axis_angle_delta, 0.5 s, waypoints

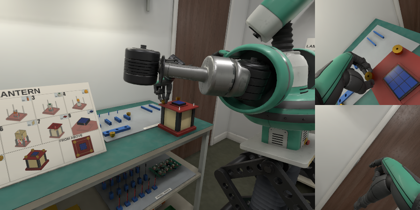R 564 -382 330, 65 0 -76, 76 -1 65, 72, tips 16 -12 123, 15 106 123, 6 44 74, -10 40 66, -21 39 59. L 495 128 159, -1 0 -100, -99 16 1, 18, tips 16 -30 124, 24 -62 125, 6 -64 125, -10 -40 62, -21 -39 56. Base. Camera -177 728 416, 74 -61 -30, -63 -78 4

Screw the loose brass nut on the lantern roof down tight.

right position: 0.0 0.0 -0.1; rotation: -0.10 0.97 -0.21 0.1; gripper: 7.2; thumb: 0.0 0.0 0.0; middle: 0.0 0.0 0.0; little: 0.0 0.0 0.0
left position: 0.1 0.0 0.1; rotation: -0.01 0.00 -1.00 56.1; gripper: 0.3; thumb: 0.0 -1.5 -0.5; index: -0.2 0.9 -0.3; middle: 0.1 0.8 -0.3; ring: 0.0 -0.1 -0.6; little: 0.0 -0.1 -0.4
base: 0.0 0.0 0.0
